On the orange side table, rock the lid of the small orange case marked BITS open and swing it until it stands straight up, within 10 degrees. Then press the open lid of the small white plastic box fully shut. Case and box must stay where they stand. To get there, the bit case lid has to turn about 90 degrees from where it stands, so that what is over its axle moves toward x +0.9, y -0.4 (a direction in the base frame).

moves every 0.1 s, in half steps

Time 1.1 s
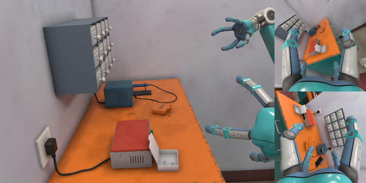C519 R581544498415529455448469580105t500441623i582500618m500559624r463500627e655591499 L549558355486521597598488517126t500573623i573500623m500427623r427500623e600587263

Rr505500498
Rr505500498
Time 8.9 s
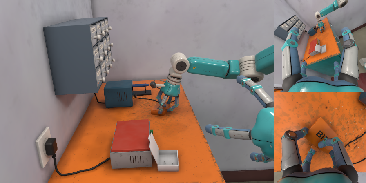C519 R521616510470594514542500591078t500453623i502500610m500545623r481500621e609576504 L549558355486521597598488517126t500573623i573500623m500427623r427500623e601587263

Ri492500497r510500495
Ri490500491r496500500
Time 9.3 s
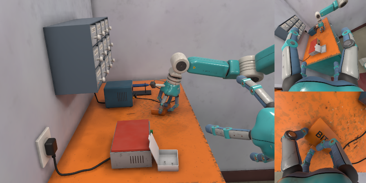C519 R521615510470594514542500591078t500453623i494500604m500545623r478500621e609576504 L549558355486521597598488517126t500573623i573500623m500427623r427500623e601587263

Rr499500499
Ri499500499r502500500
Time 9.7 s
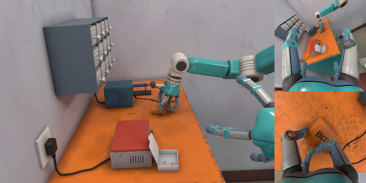C519 R521615510470594514542500591078t500453623i492500601m500545623r477500621e609576504 L549558355486521597598488517126t500573623i573500623m500427623r427500623e601587263

hold
hold
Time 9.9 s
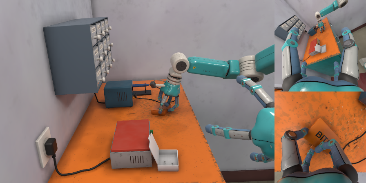C519 R521615510470594514542500591078t500453623i492500601m500545623r478500621e609576504 L549558355486521597598488517126t500573623i573500623m500427623r427500623e601587263

R500498500496500492500
R499500502491500484500
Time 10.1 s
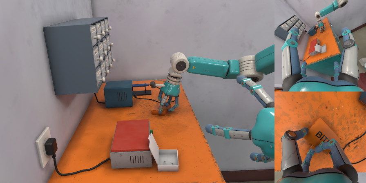C519 R521615510472595513542500591078t500453623i492500601m500545623r477500621e607576504 L549558355486521597598488517126t500573623i573500623m500427623r427500623e601587263

R497502501489500480500
R499502502489500480500r504500499
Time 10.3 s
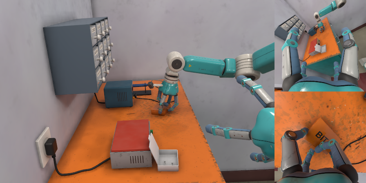C519 R521616510477597510542500591078t500453623i492500601m500545623r477500622e604574503 L549558355486521597598488517126t500573623i573500623m500427623r427500623e601587263

R499504502490500479500r507500498
R499504502490500479500r510500497
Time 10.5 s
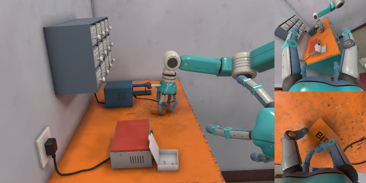C519 R521616510486599506542500591078t500453623i492500601m500545623r476500622e600572502 L549558355486521597598488517126t500573623i573500623m500427623r427500623e601587263

R499504502490500479500r513500495
R499504502489500480500r515500494
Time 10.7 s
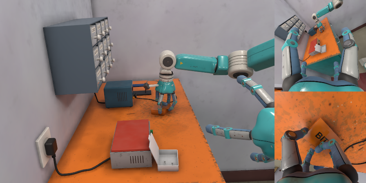C519 R521615510491600504543500591078t500453623i492500601m500545623r476500623e596569501 L549558355486521597598488517126t500573623i573500623m500427623r427500623e601587263

R500506500
R503506499497500493500
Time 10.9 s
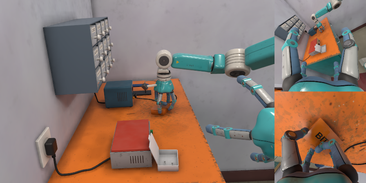C519 R521615510497600500543501590078t500453623i492500601m500545623r476500623e593568500 L549558355486521597598488517126t500573623i573500623m500427623r427500623e601587263

R503508499
hold
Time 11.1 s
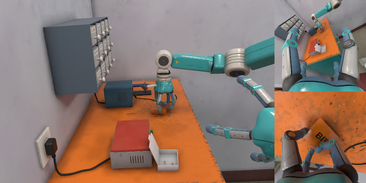C519 R521615510498600500543500590078t500453623i492500601m500545623r476500623e593568500 L549558355486521597598488517126t500573623i573500623m500427623r427500623e601587263

hold
R502506501497498493500r500500499
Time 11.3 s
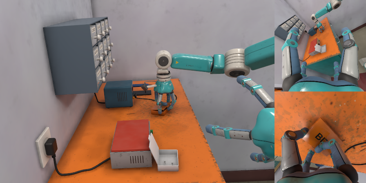C519 R521616510499600500543500590078t500453623i492500601m500545623r480500622e593568500 L549558355486521597598488517126t500573623i573500623m500427623r427500623e601587263

R499508502493498488500r500500498
R499508502493500486500
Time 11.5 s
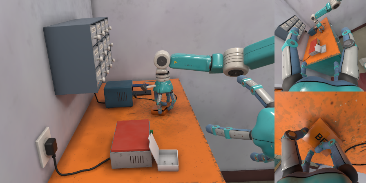C519 R521616510502600498542501591078t500453623i492500601m500545623r478500622e590566498 L549558355486521597598488517126t500573623i573500623m500427623r427500623e601587263

R500508500495500487500r502500497
R502508501497500491500r504500497
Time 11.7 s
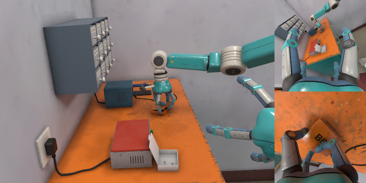C519 R521616510507600496542500591078t500453623i492500601m500545623r478500620e588564497 L549558355486521597598488517126t500573623i573500623m500427623r427500623e601587263

R503508499498500496500r505500498
hold
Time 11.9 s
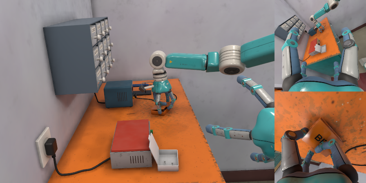C519 R521616510508600496542500591078t500453623i492500601m500545623r478500620e587564496 L549558355486521597598488517126t500573623i573500623m500427623r427500623e601587263

hold
Rt500494501i492500488m500499501r494500500
Rt500482498m500516499r493500498
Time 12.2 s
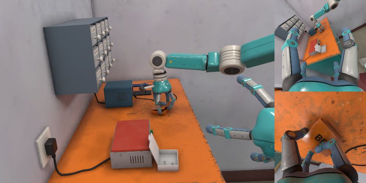C519 R521616510508600496542500591079t500452623i490500599m500545623r478500620e587564497 L549558355486521597598488517126t500573623i573500623m500427623r427500623e601587263

Rt500478497i492500488m500517499
R500502500t500481496i495500488m500517498r497500499
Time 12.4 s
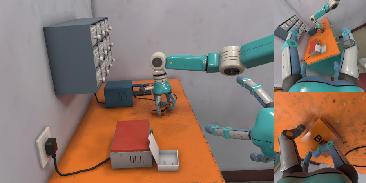C519 R521617510509599495542500591102t500439622i485500590m500554623r474500618e587564496 L549558355486521597598488517126t500573623i573500623m500427623r427500623e601587263

Rt500497500m500509499r501500503
Rt500506502i499500493m500502500r506500502
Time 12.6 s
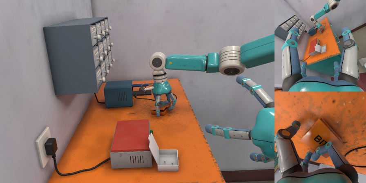C519 R521617510509599495542500591117t500431620i482500584m500562622r473500619e587564496 L549558355486521597598488517126t500573623i573500623m500427623r427500623e601587263

Rt500509503i501500495m500498501r506500502
Ri501500497r503500502
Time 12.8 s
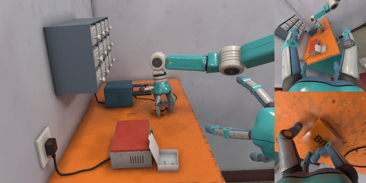C519 R521617510509599495542500591111t500437622i482500581m500562622r476500621e587564496 L549558355486521597598488517126t500573623i573500623m500427623r427500623e601587263

hold
hold
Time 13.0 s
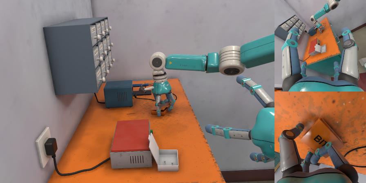C519 R521617510509600495542500591107t500440623i483500579m500560623r477500622e587564496 L549558355486521597598488517126t500573623i573500623m500427623r427500623e601587263

R503486499503500507500r500500501
R501472498507500514500
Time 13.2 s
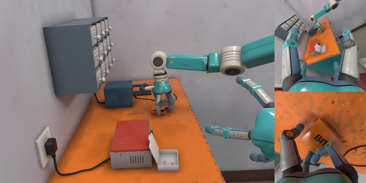C519 R521615510506600497542500591107t500440623i483500579m500560623r477500623e588564497 L549558355486521597598488517126t500573623i573500623m500427623r427500623e601587263

R500460500511500522500e541518525
R497454501513500528500e544520525
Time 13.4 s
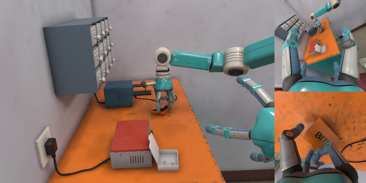C519 R520611510496600501542500591107t500440623i483500579m500560623r477500623e592566500 L549558355486521597598488517126t500573623i573500623m500427623r427500623e601587263

R493452503515500532500
R489454505516500530500
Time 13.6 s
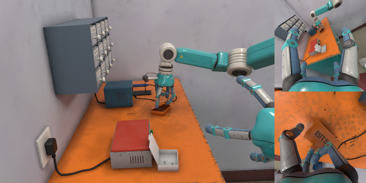C519 R519606511485599507542500591107t500440623i483500579m500560623r477500623e597568503 L549558355486521597598488517126t500573623i573500623m500427623r427500623e600587263

R486456507514500529500
R483462508513500528500
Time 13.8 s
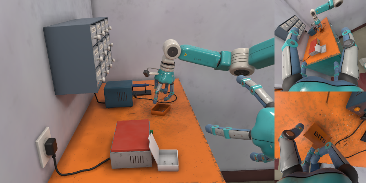C519 R517603511477597511542500591107t500440623i483500579m500560623r477500623e600568505 L549558355486521597598488517126t500573623i573500623m500427623r427500623e600587263

R479466510510500524500
R478474511508500517500
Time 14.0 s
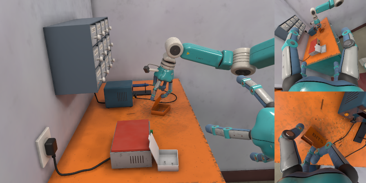C519 R515600513468594515542500591107t500440623i483500579m500560623r476500623e602568506 L549558355486521597598488517126t500573623i573500623m500427623r427500623e600587263

R475480512
R474484514
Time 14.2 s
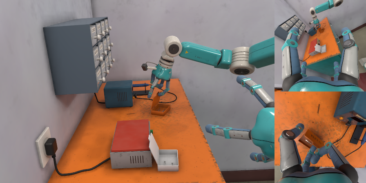C519 R511597514465592516542500591107t500440623i483500579m500560623r476500623e601567506 L549558355486521597598488517126t500573623i573500623m500427623r427500623e600587263

R479488510
R486494507
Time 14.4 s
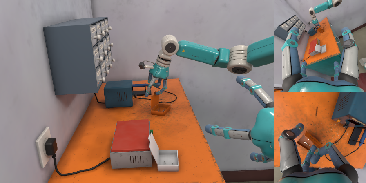C519 R509596515465592516542500591107t500440623i483500579m500560623r476500623e598566505 L549558355486521597598488517126t500573623i573500623m500427623r427500623e600587263

R492496504
hold
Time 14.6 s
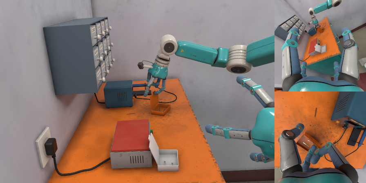C519 R508596516465592516542500591107t500440623i483500579m500560623r476500623e597565504 L549558355486521597598488517126t500573623i573500623m500427623r427500623e601587263

hold
hold
R504478483502500501500t500508500i524500532m500492500r472500500
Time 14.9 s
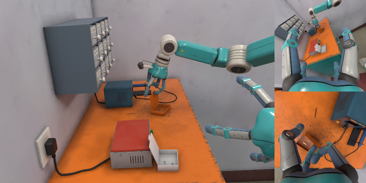C519 R508596516465592516542500591107t500440623i483500579m500560623r477500623e597565504 L549558355486521597598488517126t500573623i573500623m500427623r427500623e601587263

R506460463502498501500t500499500i571500544m500501500r463500500e498502496
R503452435501496503500t500488500i579500540m500510501r459500500e490504490
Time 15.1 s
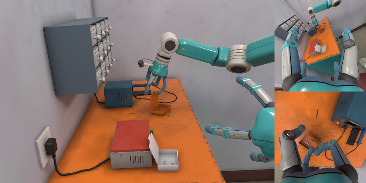C519 R509592512464592517541500591099t500444623i500500607m500556623r458500625e597565504 L549558355486521597598488517126t500573623i573500623m500427623r427500623e601587263

R499456412501496503500i567500518m500516500r469500498
R493462401501496503500t500489500i538500500e475488488
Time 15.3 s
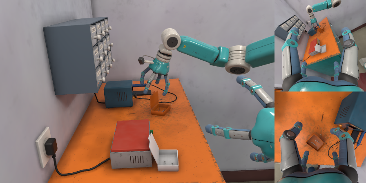C519 R508588503463591516540500592121t500432623i553500627m500567624r436500624e595565503 L549558355486521597598488517126t500573623i573500623m500427623r427500623e600587263

R489470398500496500500t500495500i520500497r492500499e470484484
R487476394500494500500m500502500e466480482
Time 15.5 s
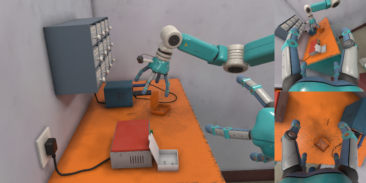C519 R507585492462591516539500592126t500428623i567500625m500572623r428500623e592563501 L549558355486521597598488517126t500573623i573500623m500427623r427500623e600587263

R485480393499494502500r499500500e462484474
R482482396501496503500i502500499e459478472
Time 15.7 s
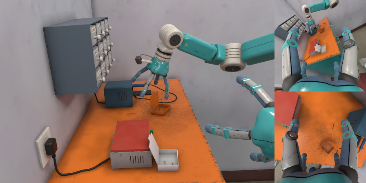C519 R506583480461591515536500593126t500427623i572500624m500573623r427500623e588562499 L549558355486521597598488517126t500573623i573500623m500427623r427500623e601587263

R482484396501496503500e454480464
R479486396e454476461
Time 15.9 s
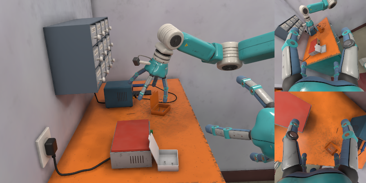C519 R503581469460591515535500594126t500427623i573500623m500573623r427500623e583559495 L549558355486521597598488517126t500573623i573500623m500427623r427500623e601587263

R476488397499496502500e452480450
R473490397501494503500e453484441
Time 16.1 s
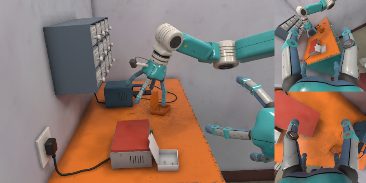C519 R501580458460590515534500594126t500427623i573500623m500573623r427500623e577557490 L549558355486521597598488517126t500573623i573500623m500427623r427500623e600587263

R470490398501494503500e452476439
R466492397e453472434
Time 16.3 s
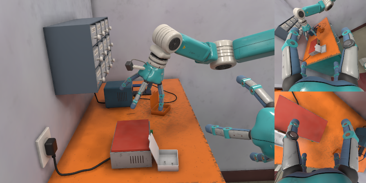C519 R497580447459590514532500595126t500427623i573500623m500573623r427500623e572554483 L549558355486521597598488517126t500573623i573500623m500427623r427500623e601586263

R461494401499496502500e455480424
R456496405501494503500e461484415
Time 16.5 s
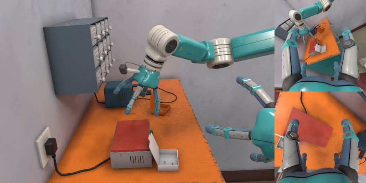C519 R493579436458590514531500595126t500427623i573500623m500573623r427500623e567552475 L549558355486521597598488517126t500573623i573500623m500427623r427500623e601587263

R454496415e468482415
R460498434501496503500
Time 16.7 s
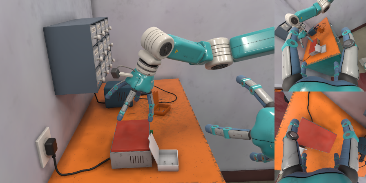C519 R488579427457589513529500596126t500427623i573500623m500573623r427500623e564550465 L549558355486521597598488517126t500573623i573500623m500427623r427500623e601586263

R472500456
R485498480
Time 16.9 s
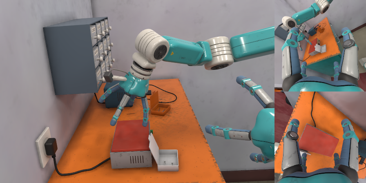C519 R485580422457589513528500596126t500427623i573500623m500573623r427500623e562548460 L549558355486521597598488517126t500573623i573500623m500427623r427500623e601587263

hold
hold
